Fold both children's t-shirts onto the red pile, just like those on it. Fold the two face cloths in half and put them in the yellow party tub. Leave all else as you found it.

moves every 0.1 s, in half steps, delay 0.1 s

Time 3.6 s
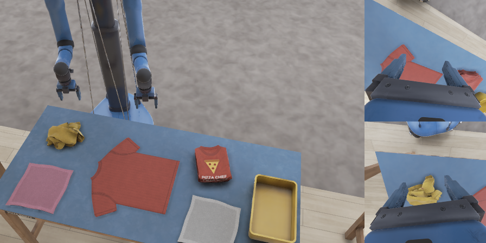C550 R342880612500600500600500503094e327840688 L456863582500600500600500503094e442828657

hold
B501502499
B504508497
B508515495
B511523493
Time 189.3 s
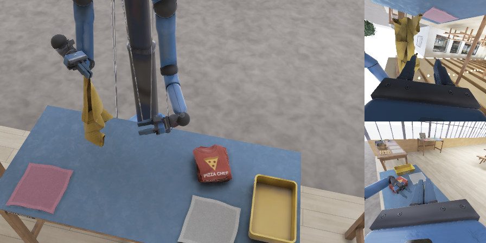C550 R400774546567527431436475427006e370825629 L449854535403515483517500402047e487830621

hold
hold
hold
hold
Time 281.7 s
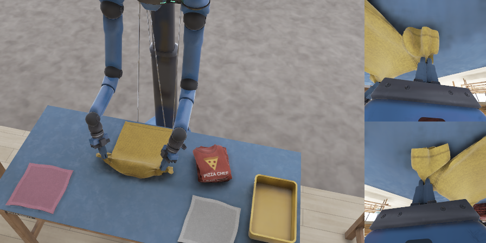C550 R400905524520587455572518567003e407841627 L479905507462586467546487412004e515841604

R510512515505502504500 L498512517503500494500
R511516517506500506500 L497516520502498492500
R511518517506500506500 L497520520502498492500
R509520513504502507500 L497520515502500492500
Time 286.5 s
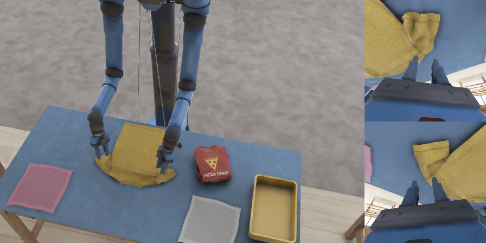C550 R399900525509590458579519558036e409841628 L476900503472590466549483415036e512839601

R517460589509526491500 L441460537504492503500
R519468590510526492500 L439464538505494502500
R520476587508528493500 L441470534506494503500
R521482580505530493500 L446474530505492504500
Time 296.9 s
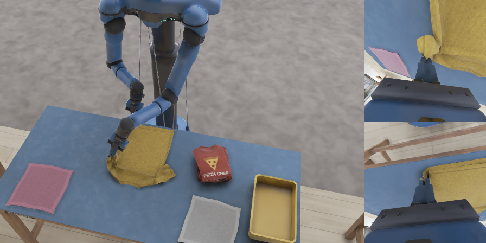C550 R432910594483595473597511477003e399866677 L411898523457588479585532458003e488856595

R524494494502502504500 L560496485510480510500
R525496495502502504500 L560496485510480510500
R527498495501500506500 L563498486510482510500
R526500493501500506500 L563500486512482509500
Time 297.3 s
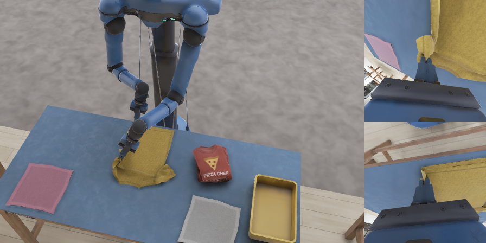C550 R438909593480595474596514477003e401868671 L425897520453586480587542474003e496860597

R524502494502500504500 L562508484513478511500
R525506495502502504500 L560518485511478512500
R525510495501502506500 L557526487511478512500
R522512495501500506500 L553530489513478511500
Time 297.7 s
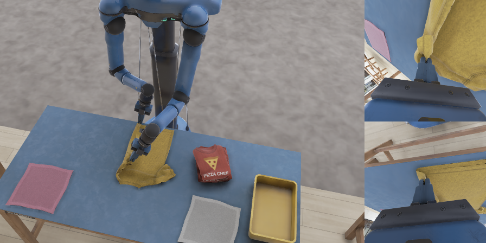C550 R443910591476594476595518476003e404869665 L439900517448583480585551492003e503863600

R519514497503500505500 L545536491514476513500
R514516497503502505500 L536540491514476513500
R510520497501502506500 L527544495513476511500
R508520498500500504500 L520544496511478512500
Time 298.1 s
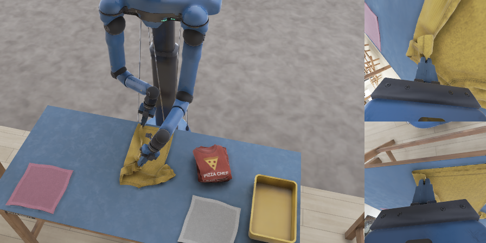C550 R447913590471593477594523476003e408870660 L449908515444580479580559513003e509865602

R504516500502500504500 L514538497509482509500
R503512501 L508526498506488506500
L503514501504494503500
R500502500
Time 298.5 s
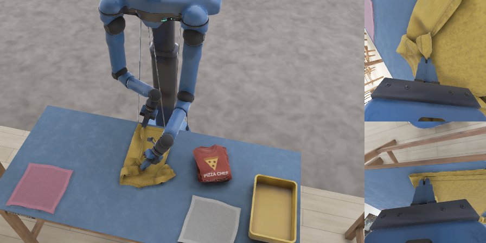C550 R448917590469592478594526476003e409870658 L451915514442578477573563526003e510865604

L500500500500500500500
hold
hold
R500500500498500501500 L496498500
L488498500500502500500
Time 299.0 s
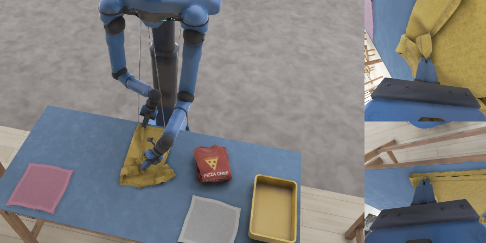C550 R448917590469592478594525476003e409870659 L451916514442578477573563526003e510865604

R498500501 L484500500501504502500
L484498500501506502500
R497502499 L483496498
R497502499 L484498500501504502500
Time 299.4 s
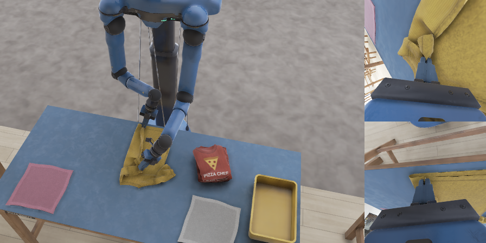C550 R448917590469592477594525475003e409870659 L448915514441578479574563524003e509865602

L488500500
R498500501499500503500 L493500499
L496498500500502500500
R500500500500500500500
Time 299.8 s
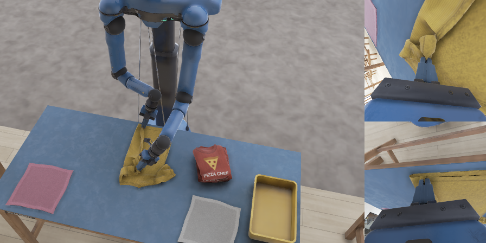C550 R447917590468592477593526475003e409870659 L445915514440577480574563523003e508864601

hold
hold
L500500500
R501500502500500500528 L500500500500500500528
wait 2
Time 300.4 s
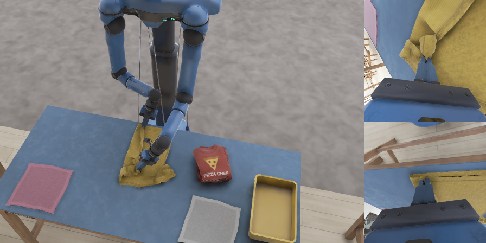C550 R447917590468592477593526475003e409870659 L445915514440577481574563523003e508864600

hold
hold
hold
hold
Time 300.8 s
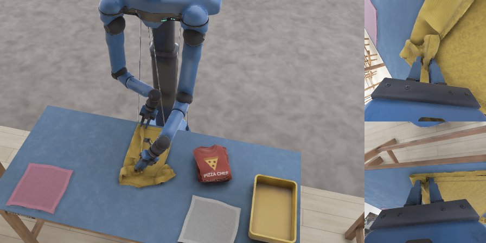C550 R448917590468592477593526475030e409870659 L445915514440577481574563523030e508864600

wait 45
R502500499 L503500501
R516498496500500491500 L514498501501500502500
R533496493499498482500 L528496501500500504500
R536494491496496477500 L542492502
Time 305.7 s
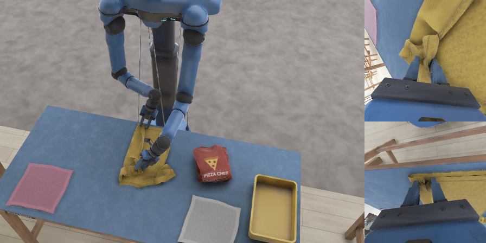C550 R449917590471593477594523475031e409870659 L446915514439577481574564523031e509864601

R533488489495494475500 L556484506498502501500
R520472482497492481500 L567470509496506493500
R504456475495490487500 L573458513492510486500
R497446465494490489500 L573452517490514482500
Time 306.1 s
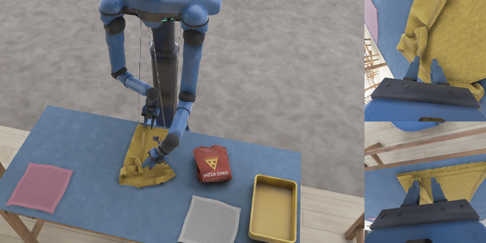C550 R456914587487596474598507479031e408870660 L458911515439577481574564520031e513866604

R492444456495490491500 L572454522491514480500
R493456449494488494500 L564466533491512480500
R491472446494486497500 L554480544491512480500
R489480442495486498500 L548490558490512478500
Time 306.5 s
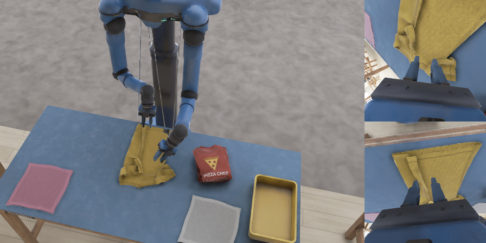C550 R454903578497595469599499488031e411870657 L474902521449583480584554508031e516867610

R487482434496486500500 L547492570490510478500
R487486430497484499500 L545494578492510477500
R485488426496484500500 L542494582492510477500
R485492426496486500500 L537496585491510480500
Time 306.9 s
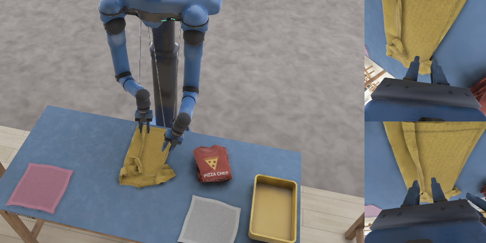C550 R452899563502594466600498499031e416870650 L484900536461590478592539498031e518870624

R488494429495484498500 L530500584491510480500
R496498429496482500500 L520504582493510479500
R505504429496480500500 L512510580495508478500
R518510429496478500500 L504520578496508480500
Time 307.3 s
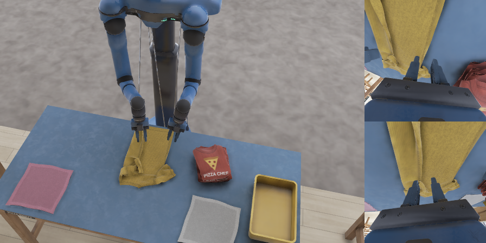C550 R450898547506593464599498512031e420869639 L491899554474593474597523488031e522869644

R531514428496478500500 L496530575494508481500
R539516431496480500500 L490536574495508482500
R541518437496482502500 L486536567496508484500
R537516450496484502500 L488530552498506488500
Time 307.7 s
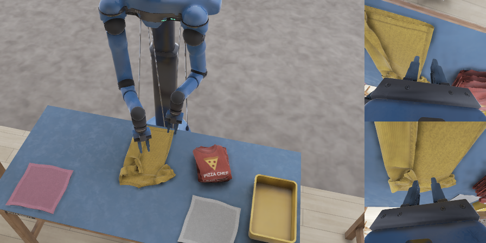C550 R456901531512592463596499528031e423865626 L490905571487595471598507482031e533865658

R527512467496490500500 L490522535498504492500
R513508486497496499500 L493510517
R503502496500498500500 L497502506
hold
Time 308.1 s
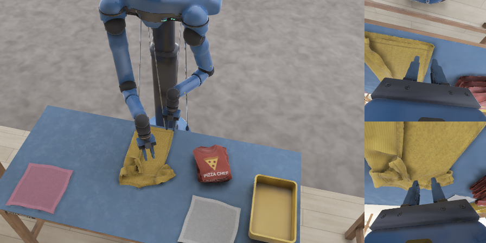C550 R462904523515591462593500536031e426863620 L488910579493595470598500479031e542863660

hold
R501500502
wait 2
R501500502
hold
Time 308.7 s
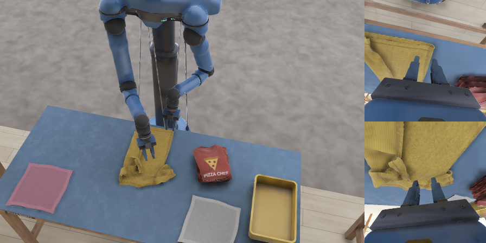C550 R462904523515591462593500537031e426862619 L488910580493595470598501479031e542863660

hold
hold
R482500496503500501500
R461500492508500502500
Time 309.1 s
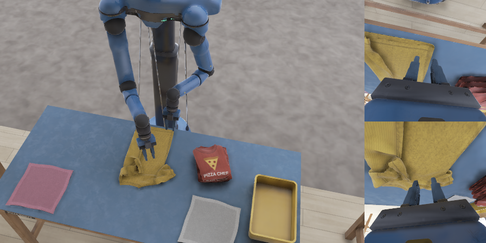C550 R461904523515592463593500537031e426863620 L488910580493595470598501479031e542863660

R445500487511500503500
R439502483512500505500
R440504483513500507500
R446506484515500506500
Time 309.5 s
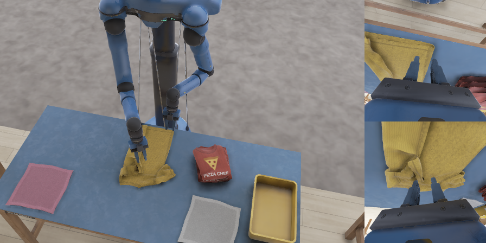C550 R449905520512595470593500537031e424861615 L488910580493595470598501479031e542863660

R451506486515500506500
R454510486512500505500
R457524485506500503500
R464538483504500503500
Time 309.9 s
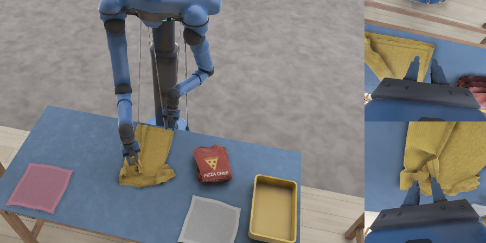C550 R438907516508598479593500537031e422857608 L488910580493595470598501479031e542863660

R475544488
R493540495
R521528509
R547514520
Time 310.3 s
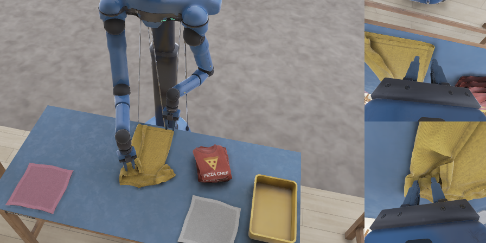C550 R435916514508598481593500537031e420856605 L488910580493595470598501479031e542863660

R556506524
R555500522
R553498521
R547500520
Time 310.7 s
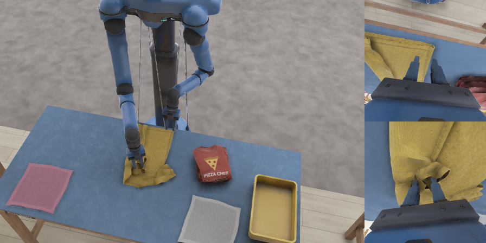C550 R447917519507598481593500537031e424857608 L488910580493595470598501479031e542863660

R537500514
R525500509
R512500505
R504500503
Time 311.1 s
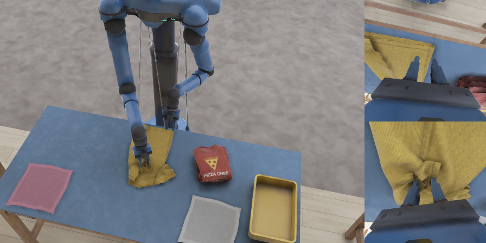C550 R454917522507598481593500537031e427858610 L488910580493595470598501479031e542863660

hold
hold
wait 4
R513484500497500499500 L499502503500500500497
R530468497494498497500 L497504504499500498497
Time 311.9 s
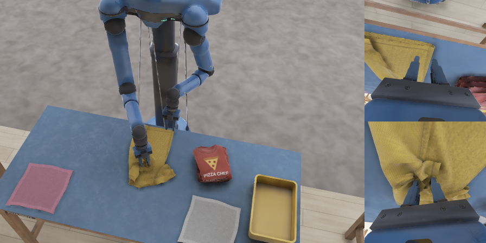C550 R454917522508598480593500537031e427858610 L488910580493595470598501479031e542863660

R545462494491496496500 L498506505
R552462490491496496500 L500508504
R557470487491496496500 L498510505
R559482483488498495500 L498510505
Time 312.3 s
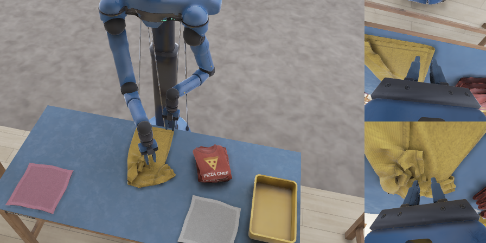C550 R465909521511596474592500539031e430858611 L488912581494595469598500479028e543862659

R564494479488498495500 L498508505
R565500473491496496500 L500506504
R565502469491496496500 L500506504
R561506469491496496500 L500508504
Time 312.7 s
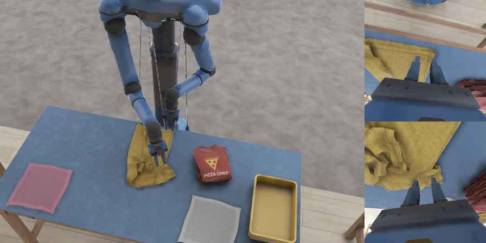C550 R479908515515593467591500541031e435855608 L488914582494595469598500479028e544862659

R551512477494498497500 L498510505
R539518483496498497500 L499510507
R526524490 L499510507
R515524494 L500508504
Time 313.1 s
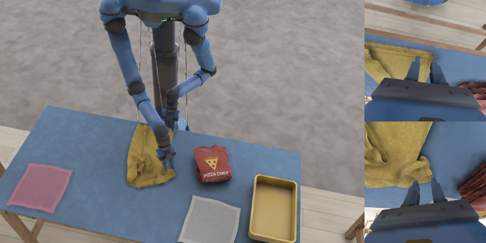C550 R489911511517592464590500543031e441849602 L488916583494595469598500479028e546862659

R508516498
R502504499
hold
hold
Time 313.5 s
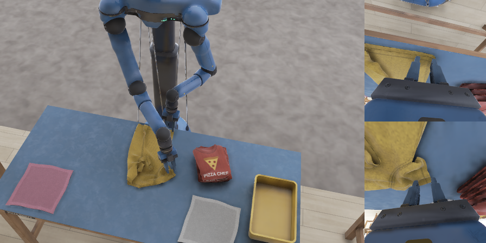C550 R491914510517591464590500543031e443847601 L488917583494595469598500479028e546861660

hold
hold
hold
R499500498
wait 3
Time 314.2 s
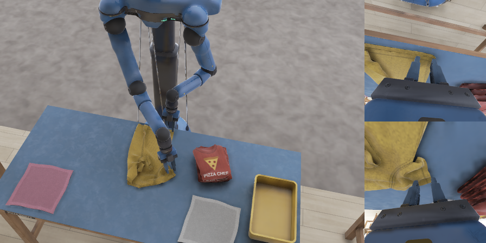C550 R491914510517591464590500543031e443847601 L488917583494595469598500479028e546861660

R495490503502510499506
R489482504504520498500
R485478506507528496500
R482474505509532495500
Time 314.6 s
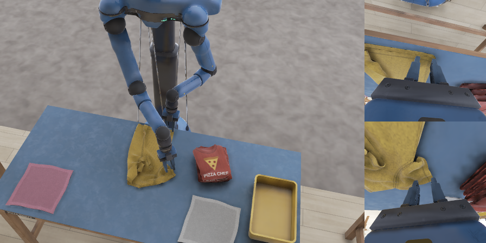C550 R489912511515592464594498534031e442848601 L488917583494595469598500479028e546861660

R479474507510534497500 L501500502502500499500
R479478507510536497500
R479482507507536496500 L500500500
R478486505508536498500
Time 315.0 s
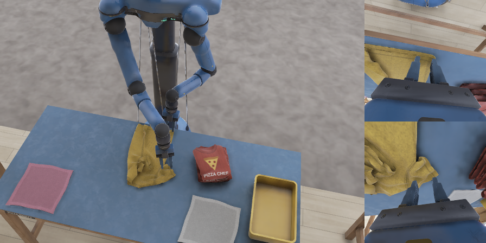C550 R485907512509594467600493507037e442848602 L488917583494595470598500479028e546862660

R477492508510536497500
R477496508508536498500
R475500509506536499500
R473500508504536500500
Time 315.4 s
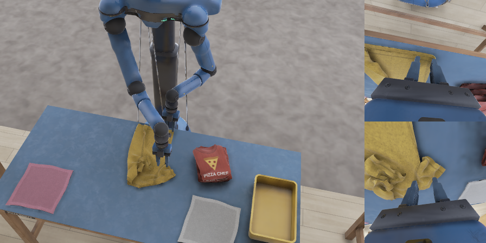C550 R479905514501596472597492478037e441848601 L488917583494595470598500479028e546862659

R473502508504536500500
R472502511507536501500
R472504511507536501500
R471504509504536500500
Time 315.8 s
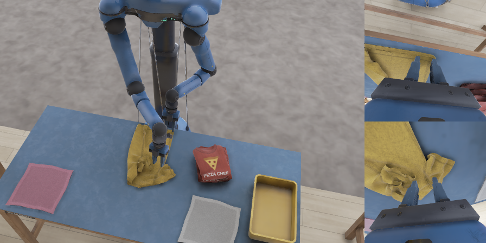C550 R473906516494597477587494452037e441848601 L488917583494595470598500479028e546862659

R471504509504536500500
R474506510506536499500
R475506509507536501500
R477508508505536502500
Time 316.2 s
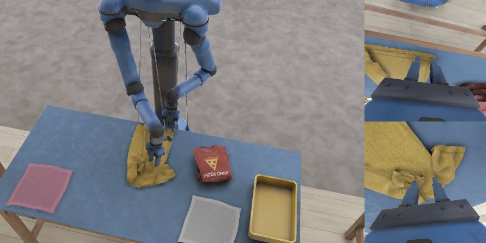C550 R467907518489598483571496429037e439848600 L488917583494595470598500479028e546862659

R479516507504534500500
R482522505504530500500
R487522505504524500500
R493518504502516499500
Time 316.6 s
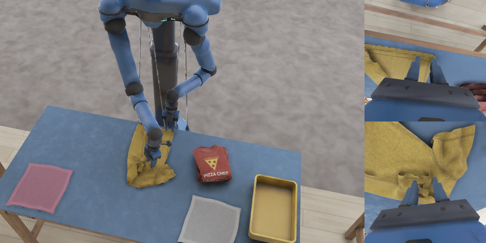C550 R462911519485598490551499414037e439846598 L488917583494595470598500479028e546862659

R496508502500508500500
hold
hold
hold
R501508497
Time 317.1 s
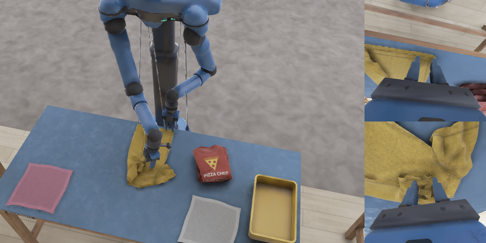C550 R462913519485598491546499411037e439846597 L488917583494595470598500479028e546862659

R502516495
R502518495
R501518497
R502518499
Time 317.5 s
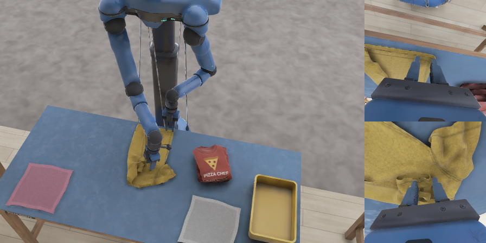C550 R462915518485598492546500411037e439844596 L488917583494595470598500479028e546862659

R500516500
R500508500
hold
R500500500
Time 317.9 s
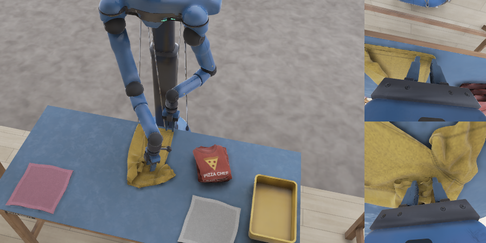C550 R462919518485598492546500411037e440843595 L488917583494595470598500479028e546862659

hold
hold
hold
R500500500500500500492
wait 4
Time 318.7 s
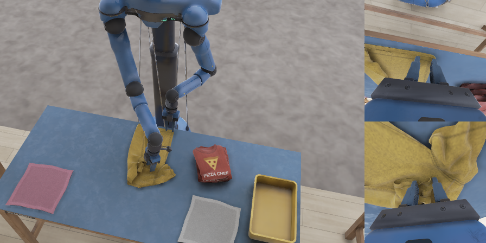C550 R462919518485598492546500411035e440843595 L488917583494595470598500479028e546862659

R500498500500500500492
hold
R500500500500500500492
hold
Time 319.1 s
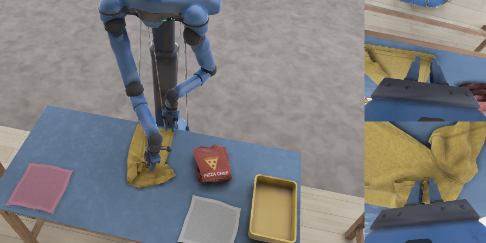C550 R462919518485598492546500411021e440843595 L488917583494595470598500479028e546862659

R500500500500500500495
hold
R501500502500500500497
hold
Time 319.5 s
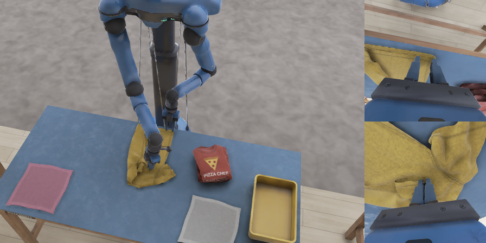C550 R462919518485598492546500411007e440843595 L488917583494595470598500479028e546862659

hold
hold
R500498500500500500497
hold
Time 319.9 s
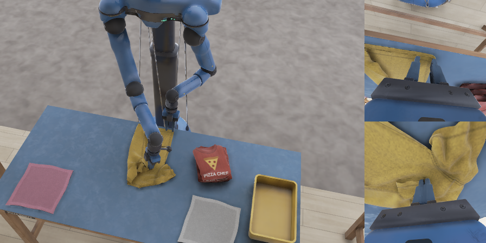C550 R462919518485598492546500411003e440843595 L488917583494595470598500479028e546862659

hold
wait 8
R497492499
R495484498
R491476500
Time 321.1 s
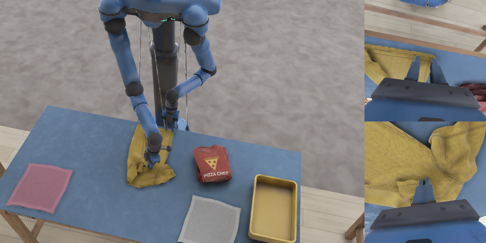C550 R462918518485598491546499411003e440844595 L488917583494595470598500479028e546862659

R491470500
R491472500503500501500
R491474500
R495478498
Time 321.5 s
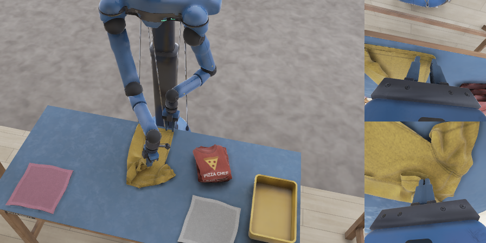C550 R460912518485599492546500411003e438845596 L488917583494595470598500479028e546862659

R496486500
hold
hold
hold
hold
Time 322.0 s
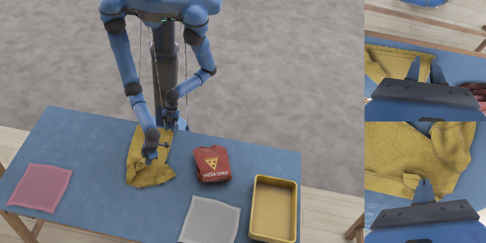C550 R459909518484599493546501411003e438845596 L488917583494595470598500479028e546862659

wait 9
R490482499497496499500
R478466498493494499500
R468454499490492499500
R459448500487492498500
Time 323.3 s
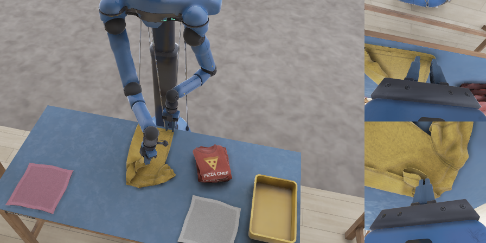C550 R457905518485598489548498412003e436848598 L488917583494595470598500479028e546862659

R454450500487492498500
R453458501488490500500
R448462501489486497500
R444464501490484494500
